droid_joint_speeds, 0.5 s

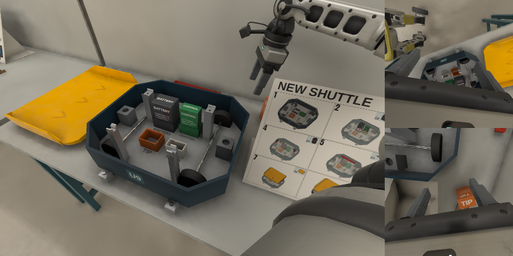R joints 103 80 -99 86 -82 88 -46, 426 -478 190, 9 12 -99, 79 -61 0, 80. L joints 124 37 -85 96 -59 110 156, 380 150 405, 0 0 -100, 100 0 0, 110. Torso joints 459. Base. Head -32 45. Camera 109 -43 485, 60 -37 -71, -53 -85 0

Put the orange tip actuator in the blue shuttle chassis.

[-0.23, 0.03, -0.08, -0.39, -0.17, -0.10, -0.72, 0.28, 0.00, 0.00, 0.00, 0.00, 0.00, 0.00, 0.00, 0.00, 0.000, 0.000, 0.000, 0.000, 0.00, 0.00]
